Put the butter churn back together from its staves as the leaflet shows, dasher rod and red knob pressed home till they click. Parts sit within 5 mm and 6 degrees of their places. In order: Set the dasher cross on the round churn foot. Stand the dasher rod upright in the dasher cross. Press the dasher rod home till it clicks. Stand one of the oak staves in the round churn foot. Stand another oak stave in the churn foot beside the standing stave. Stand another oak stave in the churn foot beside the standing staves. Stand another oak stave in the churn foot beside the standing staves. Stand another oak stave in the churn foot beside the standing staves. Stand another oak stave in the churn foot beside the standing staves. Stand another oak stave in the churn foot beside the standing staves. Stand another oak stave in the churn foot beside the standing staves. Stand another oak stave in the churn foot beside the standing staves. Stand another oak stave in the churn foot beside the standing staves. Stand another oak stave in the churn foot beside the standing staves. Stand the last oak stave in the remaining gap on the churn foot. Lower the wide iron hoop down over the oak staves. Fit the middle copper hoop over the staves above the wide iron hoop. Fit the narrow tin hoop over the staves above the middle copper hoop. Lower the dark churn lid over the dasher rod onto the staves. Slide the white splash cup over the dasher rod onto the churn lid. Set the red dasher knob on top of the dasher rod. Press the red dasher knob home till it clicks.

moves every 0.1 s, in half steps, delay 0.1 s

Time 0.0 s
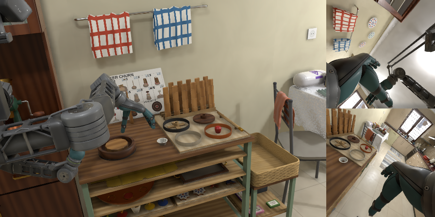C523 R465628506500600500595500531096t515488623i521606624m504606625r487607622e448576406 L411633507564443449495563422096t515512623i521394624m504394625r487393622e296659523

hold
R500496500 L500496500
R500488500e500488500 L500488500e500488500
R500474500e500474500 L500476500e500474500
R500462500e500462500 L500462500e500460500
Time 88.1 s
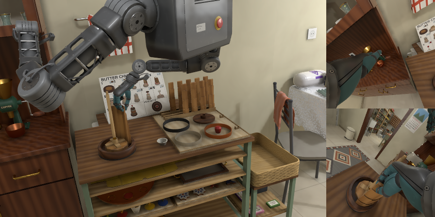C523 R440636579494600498414493449003t515538624i524555625m506556625r490543556e551590605 L362576538500600500562500422027t555396574i526357597m504350606r483358601e410563443

R496510500t502518492i498490496m499492497
R498512501
R500510500499498498500
R500500500500500500500
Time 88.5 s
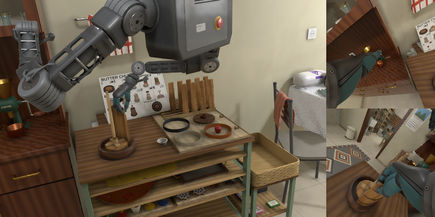C523 R439638579494600498414494449003t515538624i524555625m506556625r490543556e550590605 L362576538500600500562500422027t555396574i526357597m504350606r483358601e410563443

R503498501
hold
hold
hold
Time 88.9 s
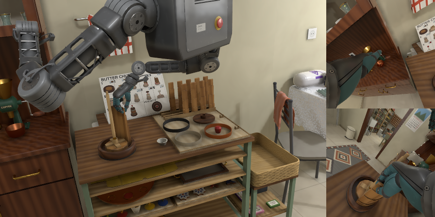C523 R439638579494600498414494449003t515538624i524555625m506556625r490543556e550590605 L362576538500600500562500422027t555396574i526357597m504350606r483358601e410563443

hold
R502500499t502515495i497491497m500493497
Rt501506498i499496499m500497499
Rt500499500i500501500m500501500
Rt500498500i501503500m500503500
Rt500496500i500505500m500505500
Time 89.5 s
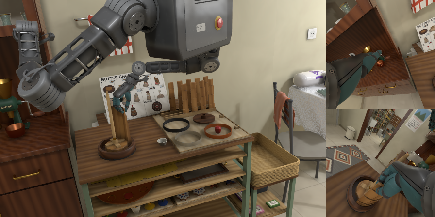C523 R439638579494600498414494449006t515536624i524556625m506557626r490543556e550590605 L362576538500600500562500422027t555396574i526357597m504350606r483358601e410563443

Rt500491500i501510500m500509500r500499504
Rt500493500i500508500r500498506
Ri499505500r500498507
Rr500499505
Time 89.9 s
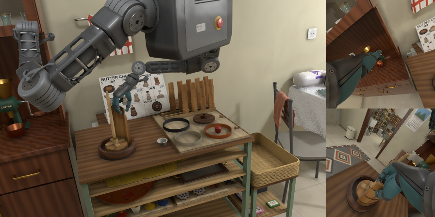C523 R439638579494600498414494449023t515528624i525565625m506566626r490541561e550590605 L362576538500600500562500422027t555396574i526357597m504350606r483358601e410563443

R500490500r500500504
R500468500
R504450505
R516444511
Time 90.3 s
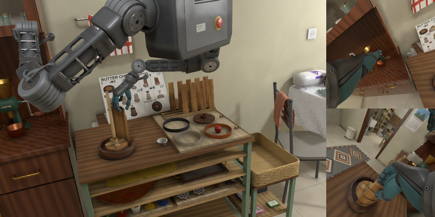C523 R439634579494600498414494449024t515528624i524566625m506566626r490541565e550590606 L362576538500600500562500422027t555396574i526357597m504350606r483358601e410563443

R531450526499506498500
R546464550499520498500
R556478574501536497500
R563490595500550496500
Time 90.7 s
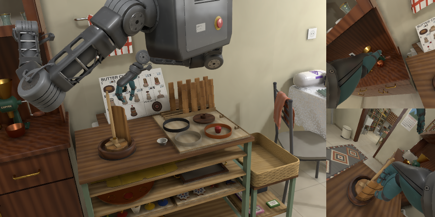C523 R446625586495600498410495457024t515528624i524566625m506566626r490541566e556587609 L362576539500600500562500422027t555396574i526357597m504350606r483358601e410563443

R562494606500558496500
R562496612500562496500
R564496612500562496500e571486488
R564496612501564497500
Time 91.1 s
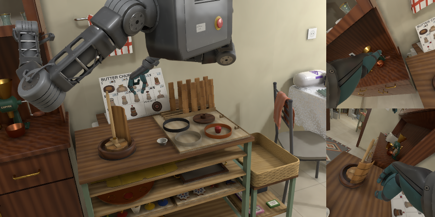C523 R459624608497600500400497496024t515528624i524566625m506566626r490541566e573584611 L362576538500600500562500422027t555396574i526357597m504350606r483358601e410563443

R563496608501562497500
R558496603500558496500
R552498593500552496500
R539498570501540497500
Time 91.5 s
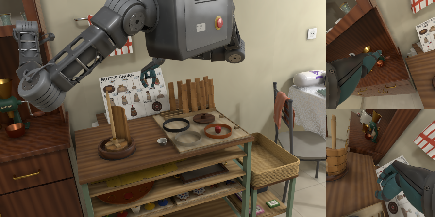C523 R472623629499600500407499538024t515528624i524566625m506566626r490541566e584581608 L362576539500600500562500422027t555396574i526357597m504350606r483358601e410563443

R526500545499526498500
R512500523500512500500
hold
hold
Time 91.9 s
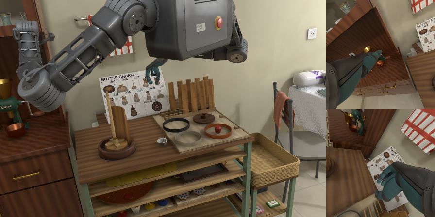C523 R477622637499600500415500552024t515528624i524566625m506566626r490541566e587581606 L362576539500600500562500422027t555396574i526357597m504350606r483358601e410563443

hold
hold
B500500496
B500500486
B500500474
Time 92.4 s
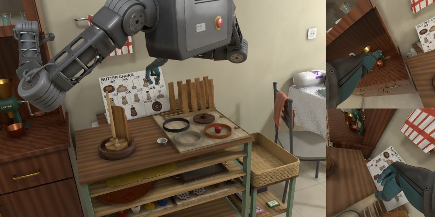C523 R477622637500600500415500552024t515528624i524566625m506566626r490541566e587581606 L362576539500600500562500421027t555396574i526357597m504350606r483358601e409563443

B500500462
B500500451
B500500441
B500500433
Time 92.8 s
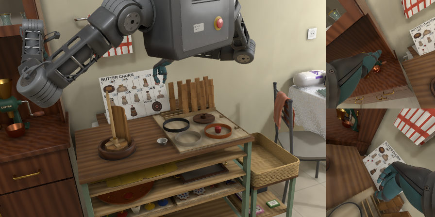C523 R489622641500600500420500560024t515528624i524566625m506566626r490541566e596581599 L365576554500600500554500416027t555396574i526357597m504350606r483358601e403563454

B500500426
B500500421
B500500417
B500500416
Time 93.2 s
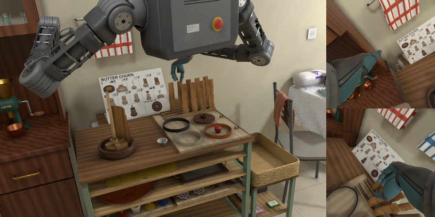C523 R516622644499600500434500575024t515528624i524566625m506566626r490541566e612581582 L377576584500600500536500407027t555396574i526357597m504350606r483358601e394563479

B500500416
B500500419
B500500423
B500500429
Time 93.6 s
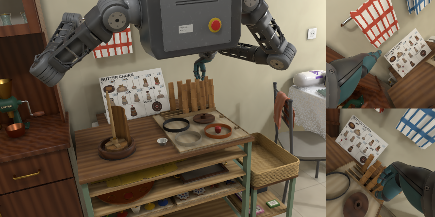C523 R543622642499600500451500587024t515528624i524566625m506566626r490541566e625581558 L395576612500600500516500401027t555396574i526357597m504350606r483358601e390563510

B500500436
B501500445
B501500455
B500500467
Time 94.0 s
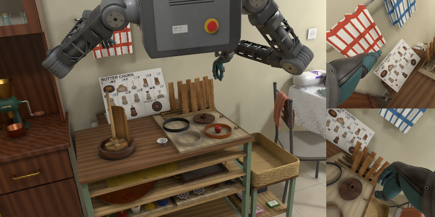C523 R570623634499600500470500596024t515528624i524566625m506566626r490541566e632581538 L419576637500600500494500400027t555396574i526357597m504350606r483358601e391563534

B499499479
B500500491
hold
hold
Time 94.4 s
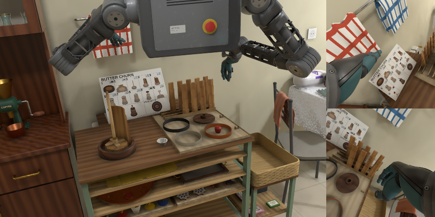C523 R579623631500600500477500597024t515528624i524566625m506566626r490541566e634581530 L428576643500600500487500401027t555396574i526357597m504350606r483358601e393563543

hold
hold
hold
hold
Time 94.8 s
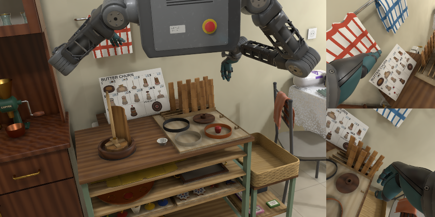C523 R578622631500600500477500597024t515528624i524566625m506566626r490541566e633581531 L428576643500600500488500401027t555396574i526357597m504350606r483358601e393563542

hold
Lt510508504i500505505m500499498
Lt522531519i499516515m501507506r501522515
Lt515560537i498524520m502526515r504571516
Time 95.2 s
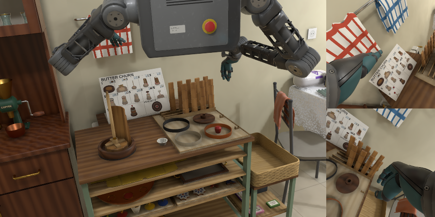C523 R578622631500600500477500597024t515528624i524566625m506566626r490541566e633581531 L427576643500600500488500401029t561401577i526360601m504352608r483359602e393563542

Lt482582544i498529520m502533515r507596482
Lt444585530m501531508r506570451
Lt449556512i499513506m500517502r504527452
Lt471530499
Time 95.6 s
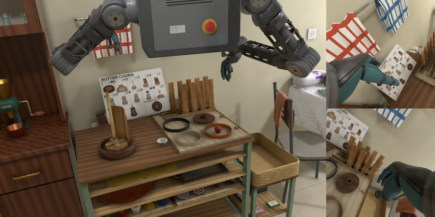C523 R578622631500600500477500597024t515528624i524566625m506566626r490541566e633581531 L428576643500600500488500401089t538495626i524392623m506389625r490459580e393563542

Lt491511497r500500493
L503502501t492494500i500506501m500507500
L521514508500496500500t494487501i500512500m500513500
L545530517500492500500t496486501m500513500
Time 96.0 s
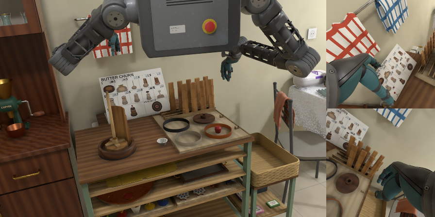C523 R578622631500600500477500597024t515528624i524566625m506566626r490541566e633581531 L428576643500600500488500401093t517508624i523401626m506397625r490459567e393563542

L572548530503488501500i500506498m500513500
L590560537503486501500i500509499m500512500
L603568540503484501500t500497498i500513500m500512500
L608570542504482500500t500491499i500513500m500512500
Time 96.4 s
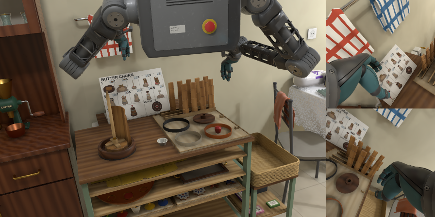C523 R578623631500600500477500597024t515528624i524566625m506566626r490541566e633581531 L443586649500600501497501400066t515496625i523414625m506415625r490459567e400569549

L611572543504482500500t500489500i500512500m500512500
L611572543504482500500t500488500i500512500m500512500
L611572543505482502500t500489500i500510500m500507500
L610572541505482502500t500490500i500504500m500505500
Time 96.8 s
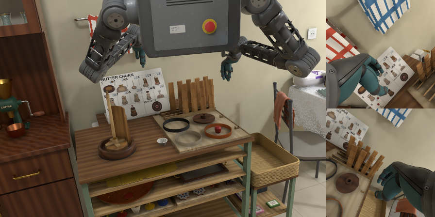C523 R578622631500600500477500597024t515528624i524566625m506566626r490541566e633581531 L465601658499600503510503401037t515483624i523430625m506430625r490459567e417578558

L610572541504482500500t500501500m500501500
L606570543504482500500t501492498i500505499m500506498r500500498
L604568542504482500500t500496500i500501500m500502500r500500499
L596564539503484501500e595492537
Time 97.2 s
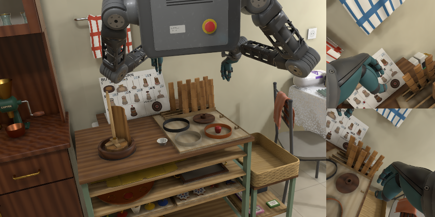C523 R578622631500600500477500597024t515528624i524566625m506566626r490541566e633581531 L486615667498600506523506403024t516475624i523435625m506435624r490459566e438583566

L576552530503488501500i500499500e575488531
L552536523503492501500t501486496i499507498m500507497r500500499
L526520510t500499500i500499500m501500500r500500501
L510508502502498499500i501498501m500498501
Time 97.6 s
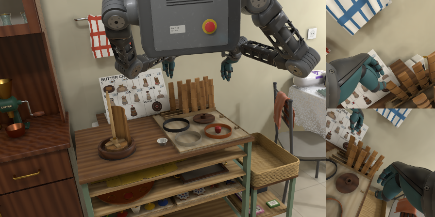C523 R578622631500600500477500597024t515528624i524566625m506566626r490541566e633581531 L500624672497600507530507405018t515470624i523436624m506436624r490459565e454581572

Lt499506502
hold
hold
hold
L490522502
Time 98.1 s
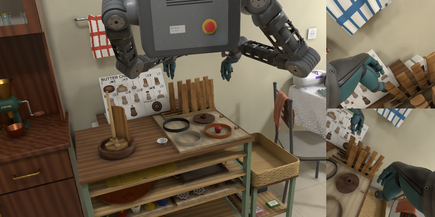C523 R578622631500600500477500597024t515528624i524566625m506566626r490541566e633581531 L501625673498600508531508405023t515472625i524434625m506435625r490459566e455581572

L484544503
L485558500
L494552501
L498544501
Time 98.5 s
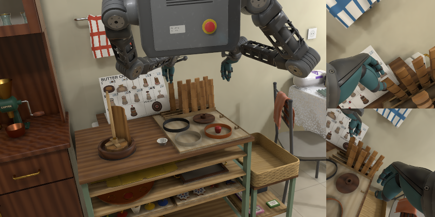C523 R578623631500600500477500597024t515528624i524566625m506566626r490541566e633581531 L499634673498600507531508405023t515472625i524434625m506435625r490459566e455582571

L498534501
L499518498
L502506499
hold
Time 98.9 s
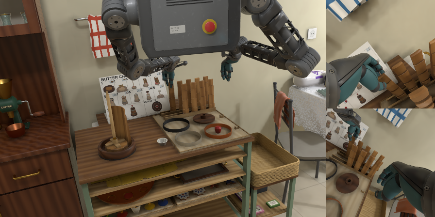C523 R578622631500600500477500597024t515528624i524566625m506566626r490541566e633581531 L499639673498600508531508405023t515472625i524434625m506435625r490459566e457582570

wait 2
Lt500494500i500505500m500505500
hold
Lt500494500i500506500m500505500
Lt500495500i500506500m500505500
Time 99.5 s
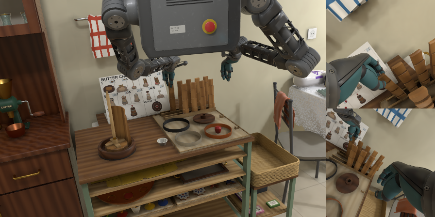C523 R578622631500600500477500597024t515528624i524566625m506566626r490541566e633581531 L499639673498600508531508405013t515467625i524439626m506439625r490459566e457582570

Lt500495500i500506500m500505500
Lt500495500i500506500m500505500
Lt500499500i499501500m500505500
Lt500495498i499503499m500502499r500500499
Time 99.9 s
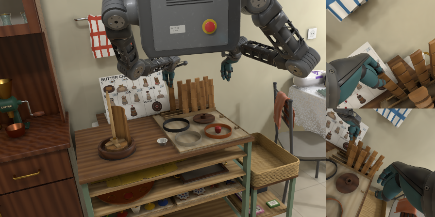C523 R578622631500600500477500597024t515528624i524566625m506566626r490541566e633581531 L499639673498600508531508405005t515464625i525444626m506444626r490459566e457582570

Lt501487495i498506497m500504497r500500497
Lt502480492i498509496m500507495
L500486500t502480492i498510496m499508495r500500497
L500460500t502481493r500500497
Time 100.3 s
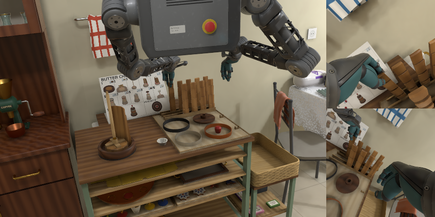C523 R578622631500600500477500597024t515528624i524566625m506566626r490541566e633581531 L499639673498600508531508405002t515462624i524445625m507444625r490459564e457582570

L492440497500506500500t502482493r500500497
L478436485500516500500r500500497
L458452468500534500500m500508496r500499497e414508472
L437474451500552500500e380508454
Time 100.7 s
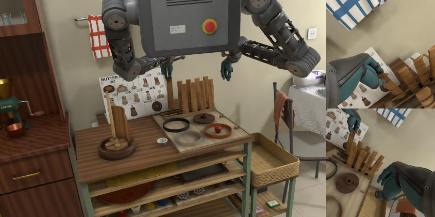C523 R578622631500600500477500597024t515528624i524566625m506566626r490541566e633581531 L496628671498600508524508403002t515462624i524445625m506444625r490459560e452583569

L418492438500566500500r500499497e354496442
L408500429500574500500
L404500426502578499500
L404500426501578497500r500499499
